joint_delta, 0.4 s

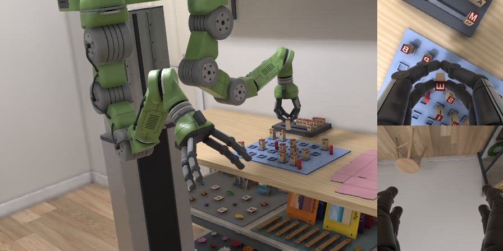R joints 8 -14 46 106 148 113 48, 566 -239 1083, 71 0 -71, 0 100 0, 126, tips 18 -74 147, 18 74 147, -18 74 147, -18 -74 147. L joints 93 -28 71 65 133 123 -107, 42 599 914, -9 15 -99, 87 50 0, 0, tips 18 6 146, 18 -7 145, -18 -14 147, -18 16 147. Torso joints 763. Base. Camera 1406 -957 1518, -76 58 -28, 63 77 -10

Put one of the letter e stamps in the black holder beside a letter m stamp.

R501500500500501500501500 L507800347318454503811500t500499499i500503499m500507498r500493498
